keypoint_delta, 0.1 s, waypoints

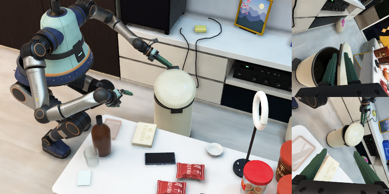R -118 1245 1399, 39 67 63, 74 -64 23, 80. L 132 1360 1837, 82 50 -29, 25 -76 -60, 21. Camera 1857, 0 66 75, 100 1 0

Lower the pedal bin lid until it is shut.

R500500500499500501500500499 L494586525513493527495508507
